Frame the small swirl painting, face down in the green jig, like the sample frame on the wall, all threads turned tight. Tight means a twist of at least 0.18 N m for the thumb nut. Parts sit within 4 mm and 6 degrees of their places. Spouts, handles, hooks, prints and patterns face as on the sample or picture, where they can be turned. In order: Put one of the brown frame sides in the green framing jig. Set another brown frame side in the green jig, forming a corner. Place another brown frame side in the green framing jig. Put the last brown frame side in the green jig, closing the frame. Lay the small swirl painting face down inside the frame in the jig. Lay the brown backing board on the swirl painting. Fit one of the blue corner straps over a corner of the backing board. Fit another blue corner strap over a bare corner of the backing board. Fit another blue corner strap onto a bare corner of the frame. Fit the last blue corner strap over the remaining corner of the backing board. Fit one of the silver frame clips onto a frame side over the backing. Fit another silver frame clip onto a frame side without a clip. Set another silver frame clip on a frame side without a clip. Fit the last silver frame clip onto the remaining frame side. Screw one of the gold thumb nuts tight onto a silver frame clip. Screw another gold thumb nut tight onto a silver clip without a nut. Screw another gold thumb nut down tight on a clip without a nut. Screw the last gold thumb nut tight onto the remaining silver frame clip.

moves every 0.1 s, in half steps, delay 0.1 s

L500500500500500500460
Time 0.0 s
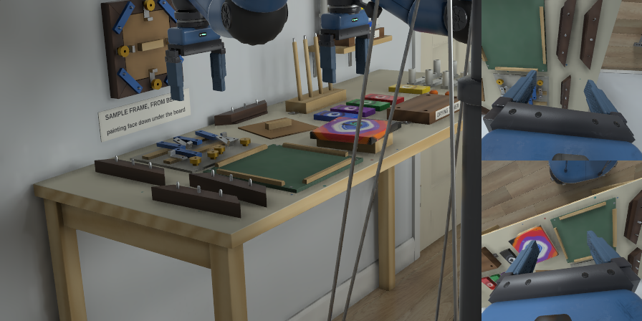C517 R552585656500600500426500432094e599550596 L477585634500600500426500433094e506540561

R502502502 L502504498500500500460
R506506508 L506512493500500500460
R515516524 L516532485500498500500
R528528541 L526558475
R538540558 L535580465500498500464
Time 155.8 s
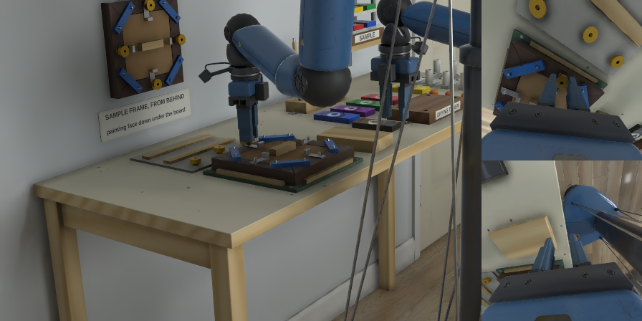C517 R581614682500600500577500436032e653569650 L500619674500600500544500590023e535575603

L500502500500572500510
L500502500500542500508
L500500500500518500500
hold
hold
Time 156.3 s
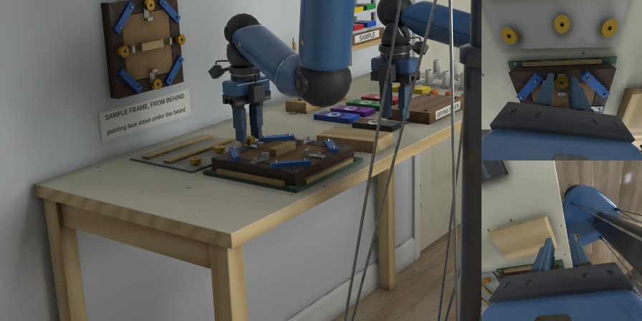C517 R581614682500600500577500436032e653569650 L500619674500600500580500560031e535575603

L500500500
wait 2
L500496500500464500500
L500494500500424500500
L500494500500400500500
L500498500500390500500
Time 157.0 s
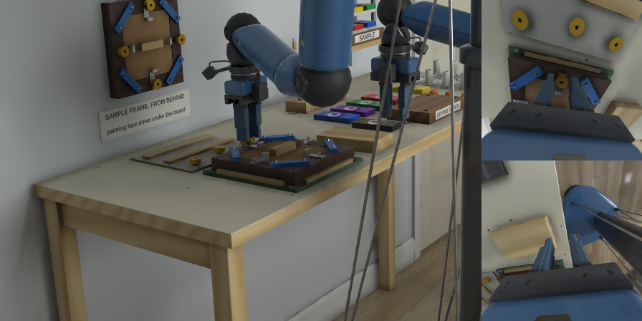C517 R581614682500600500577500436032e653569650 L500619674500600500552500586031e535575603

L500500500500384500500
L500500500500382500500
L500498500500382500500
L500498500500382500500
L500500500500384500500
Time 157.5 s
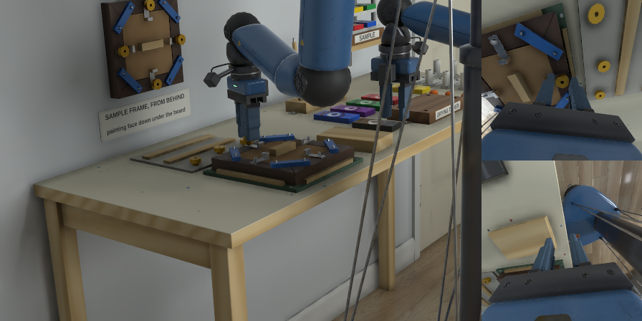C517 R581614682500600500577500436032e653569650 L500619674500600500447500585031e535575603

L500500500500384500500
L500500500500382500500
L500500500500382500500
L500500500500382500500
L500500500500382500500
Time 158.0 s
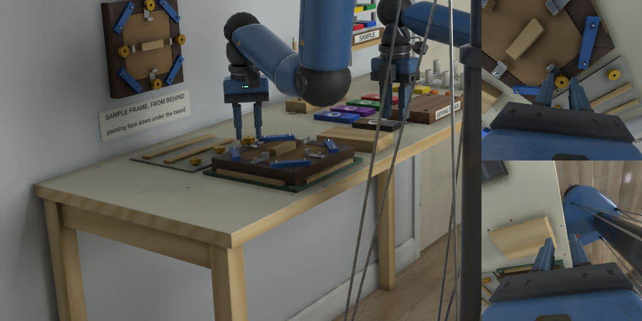C517 R581614682500600500577500436032e653569650 L500619674500600500401500489031e535575603

L500500500500382500500
L500500500500382500500
L500498500500382500500
L500498500500384500500
L500500500500384500500
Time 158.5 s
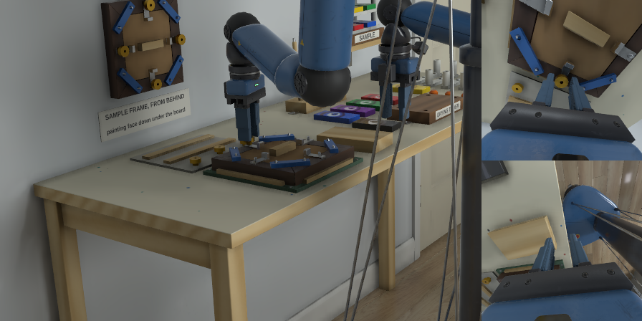C517 R581614682500600500577500436032e653569650 L500619674500600500467500406031e535575604

L500502500500384500500
L500502500500394500500
L500504500500412500483
L501504498500448500500
L501500498500486500500
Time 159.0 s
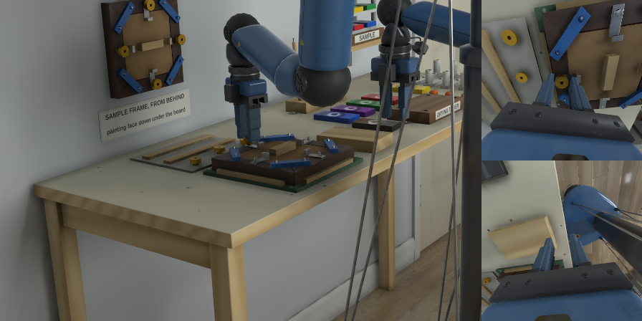C517 R581614682500600500577500436032e653569650 L500619674500600500557500418031e535575604

L500500500500532500500
L500500500500570500500
L500500500500596500500
L500500500500612500500
L500500500500616500500
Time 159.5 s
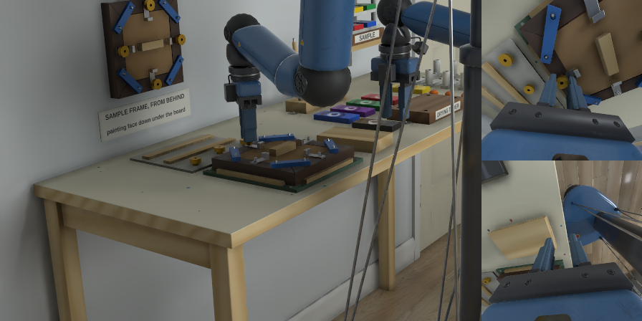C517 R581614682500600500577500436032e653569650 L500619674500600500506500400023e535575603

L500500500500618500500
L500500500500618500500
L500500500500618500500
L500500500500618500500
L500500500500618500500
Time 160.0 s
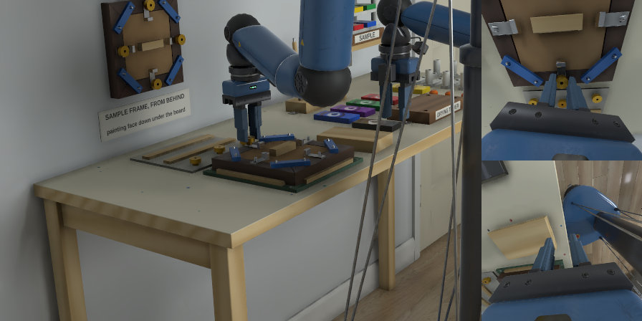C517 R581614682500600500577500436032e653569650 L500619674500600500413500451023e535575603

L500500500500618500500
L500500500500618500500
L500500500500618500500
L500500500500618500500
L500500500500618500500
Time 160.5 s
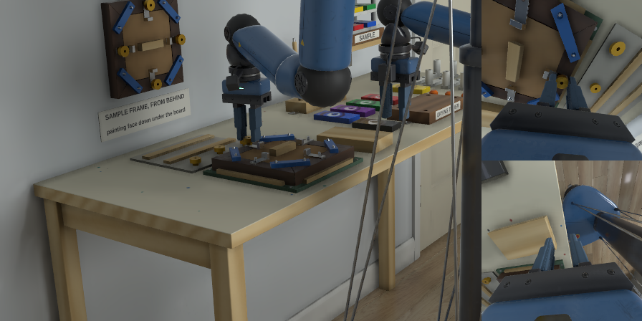C517 R581614682500600500577500436032e653569650 L500619674500600500418500557023e535575603

L500500500500618500500
L500500500500618500500
L500500500500616500500
L500500500500616500500
L500500500500616500500
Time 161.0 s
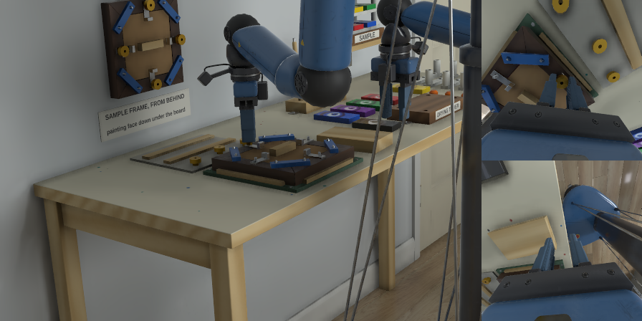C517 R581614682500600500577500436032e653569650 L500620674500600500515500599023e535575603

L500500500500606500500
L500500500500588500510
L500500500500554500508
L500500500500520500500
L500500500500504500500
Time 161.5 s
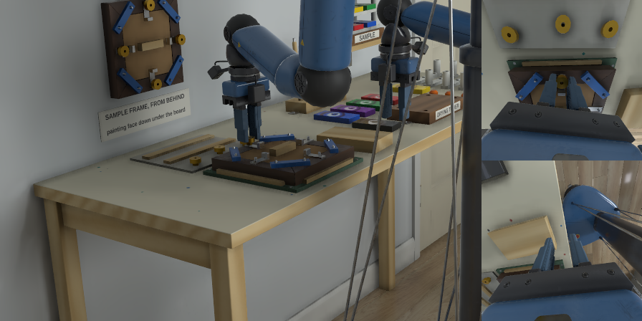C517 R581614682500600500577500436032e653569650 L500620674500600500579500561024e535575603

hold
hold
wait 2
L500496500500464500500
L500492500500426500500
L500494500500402500500
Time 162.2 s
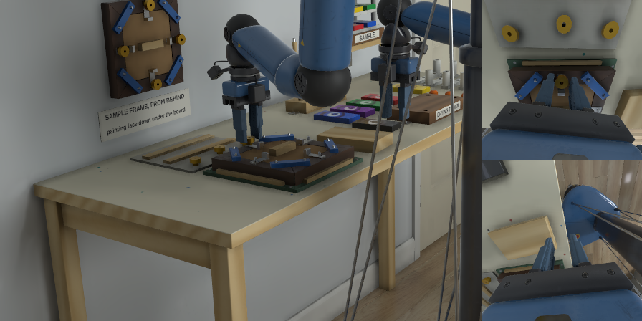C517 R581614682500600500577500436032e653569650 L500619674500600500573500569031e535575603

L500498500500388500500
L500500500500382500500
L500500500500382500500
L501500498500382500500
L501500498500384500500
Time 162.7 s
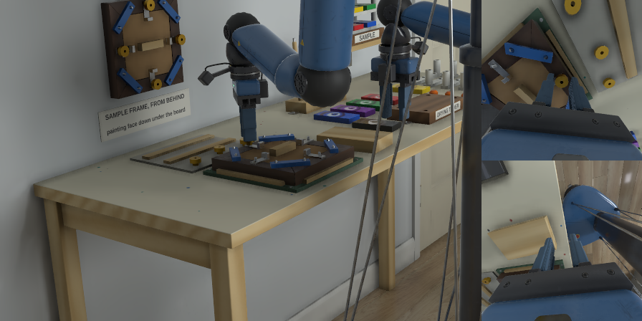C517 R581614682500600500577500436032e653569650 L500619674500600500477500597031e535575603

L500498500500384500500
L500498500500382500500
L500500500500382500500
L500500500498382499500
L500500500500382500500
